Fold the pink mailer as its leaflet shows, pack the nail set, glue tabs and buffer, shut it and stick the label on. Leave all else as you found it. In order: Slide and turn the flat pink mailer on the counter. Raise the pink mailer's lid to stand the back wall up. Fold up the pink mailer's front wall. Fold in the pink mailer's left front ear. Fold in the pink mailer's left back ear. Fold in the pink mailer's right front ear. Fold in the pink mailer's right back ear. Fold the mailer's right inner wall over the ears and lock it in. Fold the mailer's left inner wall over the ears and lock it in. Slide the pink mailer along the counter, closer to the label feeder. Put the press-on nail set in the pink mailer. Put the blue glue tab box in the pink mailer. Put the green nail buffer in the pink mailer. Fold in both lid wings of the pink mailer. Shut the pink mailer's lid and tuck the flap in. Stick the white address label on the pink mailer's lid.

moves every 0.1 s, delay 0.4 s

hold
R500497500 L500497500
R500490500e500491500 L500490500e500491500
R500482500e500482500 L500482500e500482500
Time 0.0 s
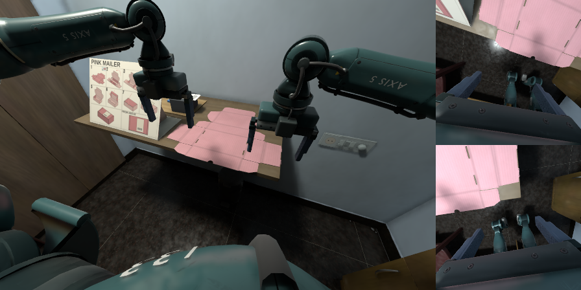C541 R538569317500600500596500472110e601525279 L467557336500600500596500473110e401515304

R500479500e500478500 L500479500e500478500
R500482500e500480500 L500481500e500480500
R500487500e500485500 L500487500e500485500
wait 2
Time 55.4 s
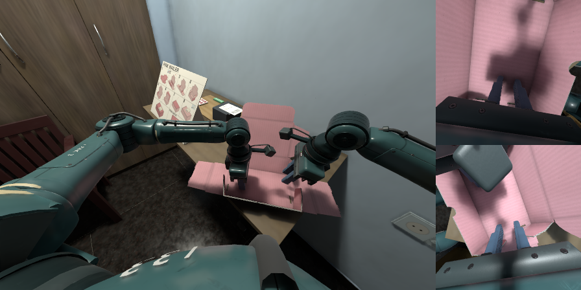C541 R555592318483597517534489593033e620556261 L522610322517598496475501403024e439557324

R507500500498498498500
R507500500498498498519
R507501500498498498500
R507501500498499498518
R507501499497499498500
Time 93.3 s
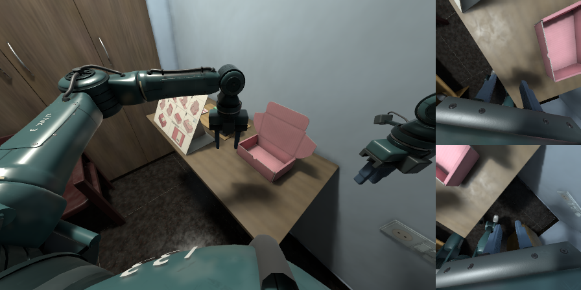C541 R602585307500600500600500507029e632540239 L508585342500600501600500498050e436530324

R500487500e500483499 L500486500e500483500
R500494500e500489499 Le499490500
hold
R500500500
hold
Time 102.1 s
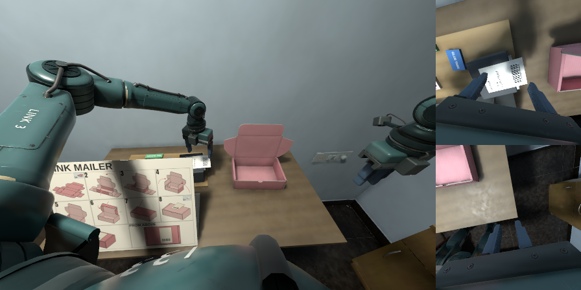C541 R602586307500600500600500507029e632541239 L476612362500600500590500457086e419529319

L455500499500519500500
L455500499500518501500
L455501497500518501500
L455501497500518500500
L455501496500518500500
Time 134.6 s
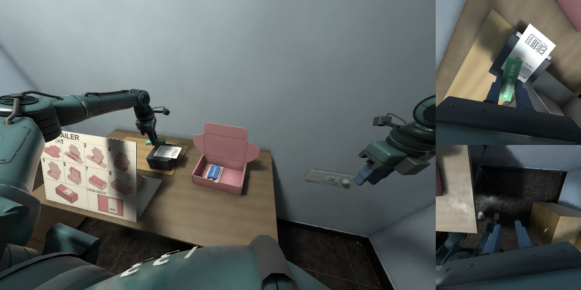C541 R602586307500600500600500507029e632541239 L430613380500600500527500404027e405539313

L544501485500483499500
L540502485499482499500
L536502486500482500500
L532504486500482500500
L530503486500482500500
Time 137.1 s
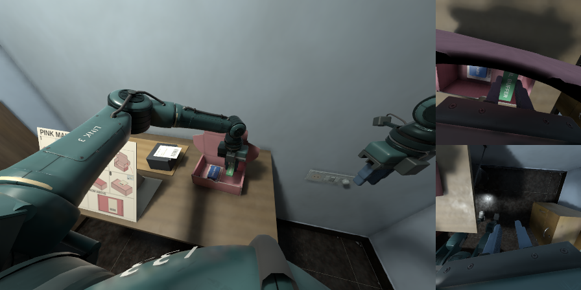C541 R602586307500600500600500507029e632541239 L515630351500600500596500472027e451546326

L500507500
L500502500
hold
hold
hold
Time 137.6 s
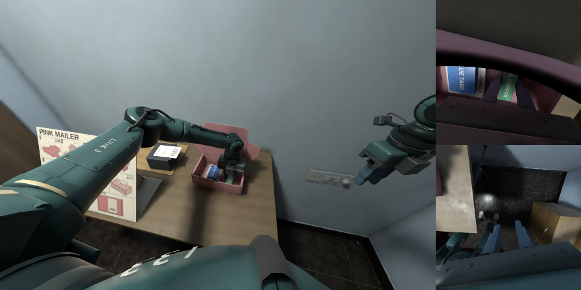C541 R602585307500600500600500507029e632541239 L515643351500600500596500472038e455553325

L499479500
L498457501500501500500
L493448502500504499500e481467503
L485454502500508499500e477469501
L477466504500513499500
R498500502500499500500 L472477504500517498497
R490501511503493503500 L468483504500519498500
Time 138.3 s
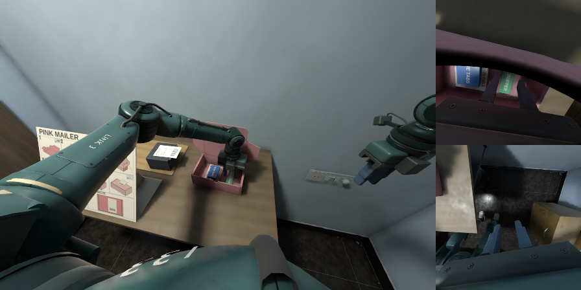C541 R602586307500600500600500507029e632541239 L514631351500600500596500470038e450544326

R482502521506487505500 L468483505500519498500
R478503525507484506500 L469483506500519498500
R477502526508484506500 L470483505500518498500
R477502525508484506500 L472484506500518497500e473492491
R478502525507484506500 L474485507500519496500
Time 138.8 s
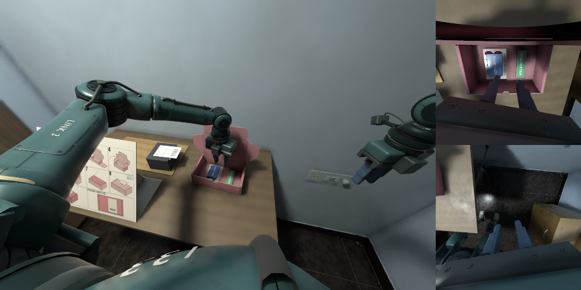C541 R599586310497600503599503514029e631542242 L500616353503600500583497445035e432536324

R478502525507484506500 L477485508501518495500
R477502525508484507500 L480486509501518495497
R476501525508484507500 L482486510501518495500
R477502524508484506500e490505517 L484487510502518494500
R477502524508484506500e489504518 L485487511502517493500
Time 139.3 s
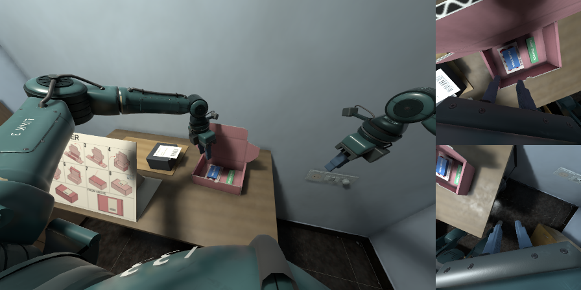C541 R587587324483598513589509544029e627545251 L485607356509600499559493420035e417534319

R477501524507484506500e488505518 L484487511501517493500
R478502524507484506500 L485487510501518493500
R478501524508484506500 L485487511502518493497
R477501524508484507500 L486489513502517492500
R477502524508484506500 L486491516502516491500
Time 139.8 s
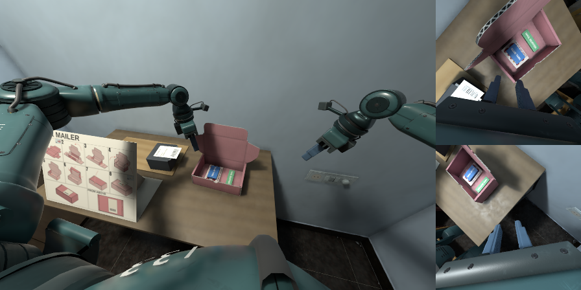C541 R574588338467592519570511571029e622548260 L476599362520598497529491405032e408535315

R475504524507484506500 L487494520502515489500e502504502
R474508523507485506500 L489496524502513487500
R471521519505490504500 L491498526502512486500
R472532513503495502500 L494502526501511486500
R482524507 L503513522500509487500
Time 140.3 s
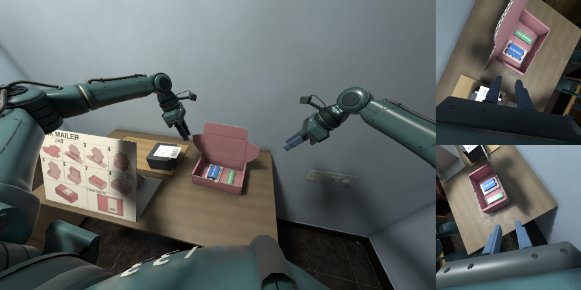C541 R562589351450585518544506590029e611553272 L468593369533594491496492400029e406537314

L510523517499507490500
R500500500 L510520510499504494500
L506510504500502497500
L501503502
hold
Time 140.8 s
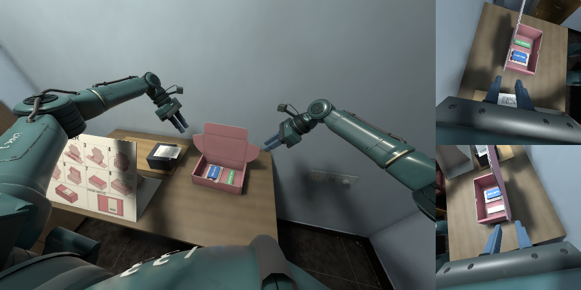C541 R549600358443581516531503595029e602559278 L466596382553583483475497403029e418546320

hold
L500500500
hold
hold
R491513503 L508512495
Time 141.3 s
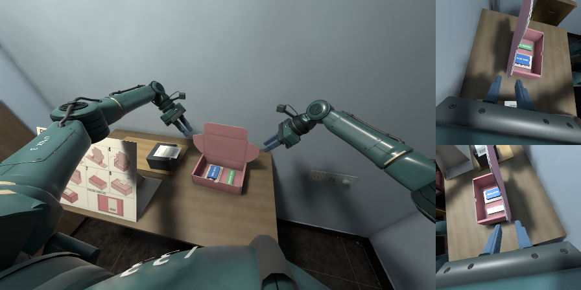C541 R549599358444581516531503595029e602559278 L468600384556581481471497404029e422548321

R482525506500500500497 L515523490500500500496
R480529506e484509509 L518527491
R483524505500500500487 L516524494500499500488
R490514502500501500500 L511514496500498500500
R497505500500502500482 L503504497500496500483e493498498
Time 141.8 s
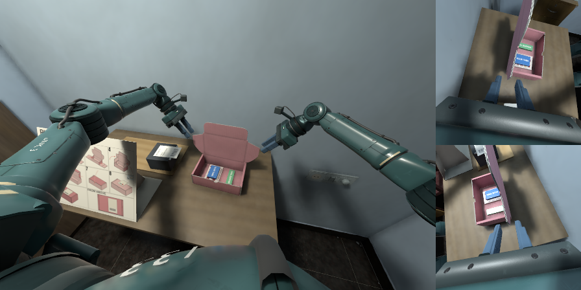C541 R545605360443581516531503595026e599561279 L471605382556581481471497404025e421550321

R500500499500503500500 L499500498500495500500
L499500499500496500500
R500500500500501500500
R500500500500502500500 L500499500500498500500
R499498498500508500500 L500497498500491500500
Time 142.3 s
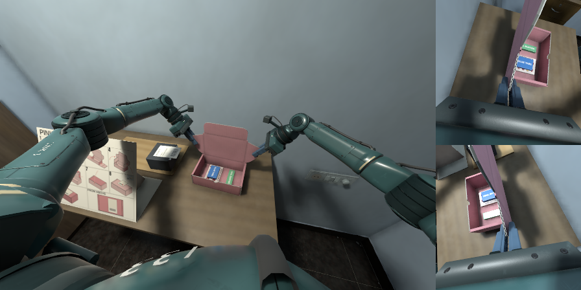C541 R541612361444581517534503594003e596564280 L475612379556581484476497403003e419552320

R498496495499515499500 L500496495500485500500
R498495494499518499500 L501496494500482500500
R499497495499519499500 L502497494500481501500
R499499496499519500500 L504499494500481501500
R500500496499519499500 L505500494500481501500e485490492
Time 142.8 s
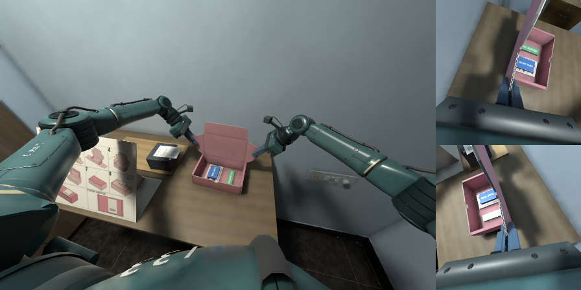C541 R540611360447581524545503589002e600564278 L475611378558581492490497401002e412551317

R499500496499519499500 L506500494500481501500e488489493
R499500496500519499500 L506500494500481501500e490490493
R500499497500518499500 L507499495500482501500e494490496
R500500497499518499500 L507500494500482501500e497489499
R500500497500519500500 L508501494500481501500
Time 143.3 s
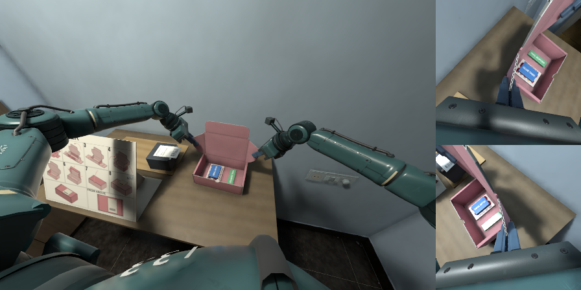C541 R540610357459582541574503568002e606562274 L477610375556582513526497403002e402546311

R499500497500519499500 L508500495501481500500
R499500497501518499500 L508501494501482500500
R499501497501518499500e494501504 L508502494501482500500
R499501498502519500500 L509502495502481500500
R499500499502519500500 L509501495502481500500
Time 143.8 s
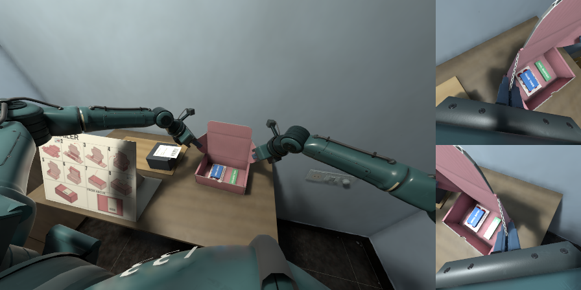C541 R540609355477582553592501538002e606561274 L481610372548582532558499418002e400540310

R499501499502518500500 L509501495502481499500
R499500500502518500500 L510501496502481499500
R499501499501519500500 L510501497501481499500
R499501499501519500500 L510501497501482499500
R499501499503518500500 L510501496502482498500
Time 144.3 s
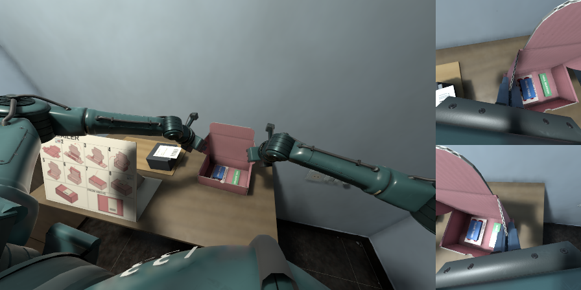C541 R540610354498580560600499504002e601564277 L486610369534580550582501443002e404541312

R500502498505517500500e487504506 L510502495504483498500
R503504496510512499500 L510505493509488497500
R506506494514507497500 L509507492514494495500
R508508491517503496500 L509509491516498494500
R509508491518501495500 L509509491518499494500e508522500
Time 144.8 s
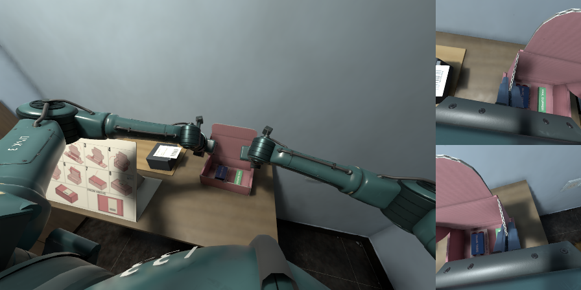C541 R539611353519576561595500470002e593567281 L492611367516577562597500474002e413546318

R510509492518501495500 L509510491518499495500e509523500
R510509493518501495500 L509510492518500495500e511525499
R509510493518500495500 L508511494518500495500e512526498
R508511494518500494500 L507512495518500495500e514527497
R506512495517500495500 L504513495517500496500e513526496
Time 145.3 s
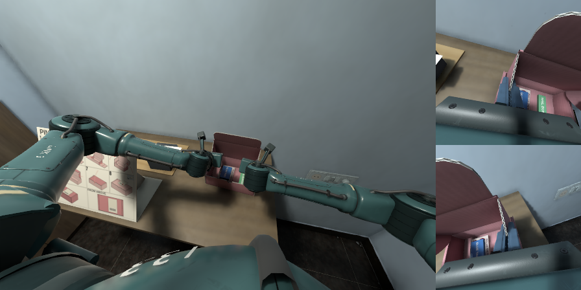C541 R543615349529553580593503464002e596574276 L497615362519553583598497480002e418557318

R503512496515500495500 L502513496515501496500e511523495
R502509497510500496500 L500510498510501498500
R501505499504500498500 L500506499504500500500
R501503500 L500504500500500500500
R501502500 L500503500
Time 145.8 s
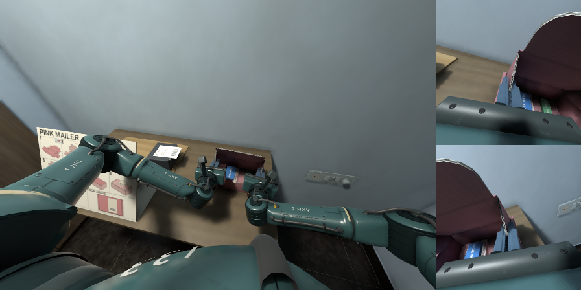C541 R547621346531521593594505467003e595582272 L500621359523521595597495477002e424570316

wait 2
L500500500500500500500
hold
L500500501
hold
L500500501500500500510
L500500501500500500509
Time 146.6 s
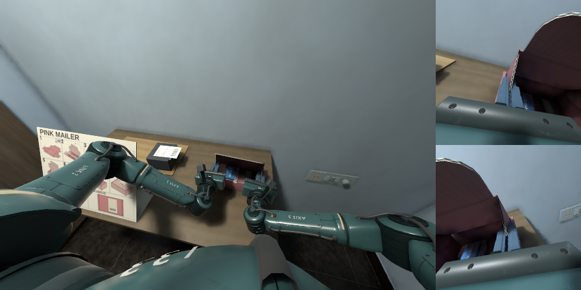C541 R547622345531516594594504468002e594583271 L500622359524516596597495477002e425573316

hold
hold
L501500500500500500510
hold
hold
hold
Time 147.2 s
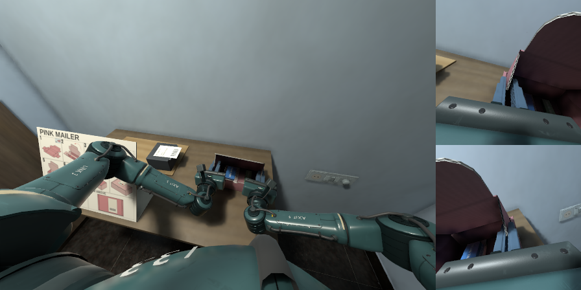C541 R547622345532516593594504467002e594583271 L500622359524516596597495477012e425573316

hold
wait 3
L499500495499500500500
L495498481499500501500
L490496473498501503500
L486493478498503508500e486490499
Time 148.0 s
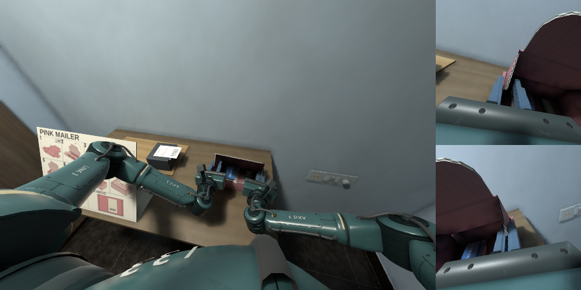C541 R547622345532516593594504467002e594583271 L500622359524516596597495477022e425573316

L484490488497505513503e482480501
L484489497496506516500e480475501
L484490501495506517500e480473500
L487489503495507517500e483471500
L491487503494507516504
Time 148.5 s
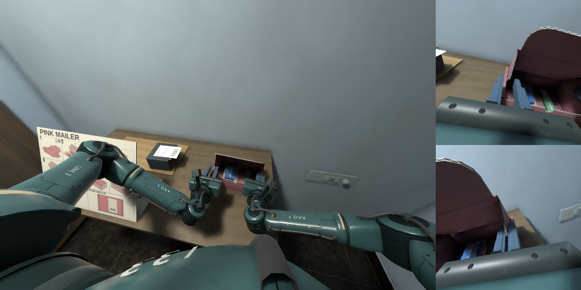C541 R547622346531516593594504467002e594583271 L495619349526522594596505473025e418569315

L495486502493508515500
L498486502492509515503
L500485502491509515500
L501484501491508514503
L501484501492508514500
